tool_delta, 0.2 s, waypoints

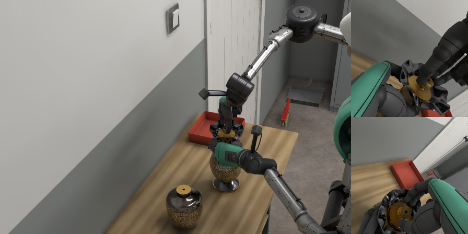R 123 848 1298, -1 100 -2, -11 2 99, 35, tips 15 22 124, 23 72 125, 7 71 125, -10 40 66, -21 39 60. L 121 905 1291, 8 30 95, 100 0 -8, 39, tips 15 -19 125, 24 -72 126, 7 -74 125, -10 -43 56, -22 -42 51. Base. Camera 1094, -3 53 85, 100 5 0

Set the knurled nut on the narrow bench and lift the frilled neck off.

R499499502500499562499t500499500i500499500r500500499l500500499 L497500501500499500485t499471492i498513497m499515496r500501500l501501501 B500500500
